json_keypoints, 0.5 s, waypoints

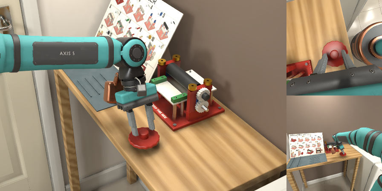R 538 -126 55, -4 -37 -93, -99 11 0, 44. Base. Camera -31 -902 837, 49 66 -57, 81 -59 0
{"arm": {"points": [542.9, -80.9, 165.9, 569.4, -129.5, 54.7, 505.9, -122.4, 54.8]}, "base": [0.0, 0.0, 0.000]}

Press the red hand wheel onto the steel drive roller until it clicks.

{"arm": {"points": [542.5, -80.0, 156.8, 554.8, -126.8, 45.6, 520.1, -122.9, 45.6]}, "base": [0.0, 0.1, 0.001]}
